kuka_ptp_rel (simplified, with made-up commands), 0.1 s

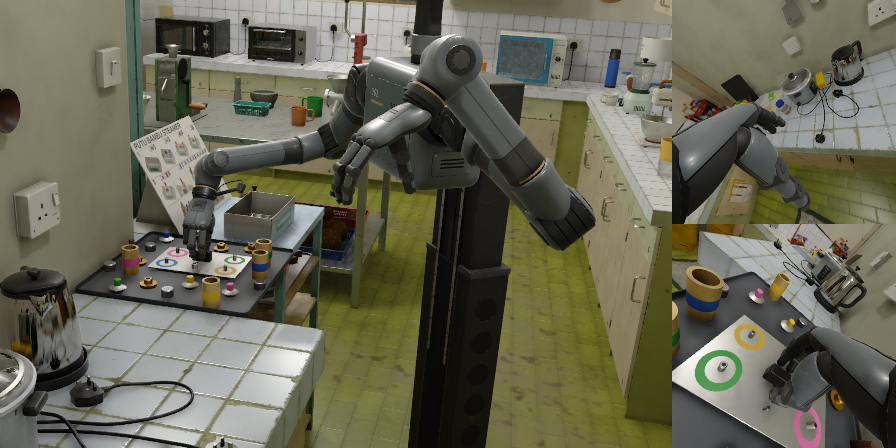R joints -8 49 -4 101 78 -63 -56, 451 -370 41, 0 0 -100, 55 83 1, 34, tips 17 22 124, 26 72 125, 6 72 125, -13 40 67. L joints -13 63 55 131 81 -102 16, 381 472 458, 0 0 -100, -100 0 0, 96, tips 17 13 122, 29 -106 123, 6 -107 125, -18 -107 121. Torso joints 799. Base. Camera 879 1476 791, -38 -87 -33, -92 38 5

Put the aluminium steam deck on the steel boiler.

R: GRIP(28.0)
R: SET_thumb({thumb_x -0.2, thumb_y 5.2, thumb_z 0.1})
R: SET_index({index_x -1.3, index_y -4.5, index_z 0.0})
R: SET_middle({middle_x 0.0, middle_y -5.1, middle_z 0.0})
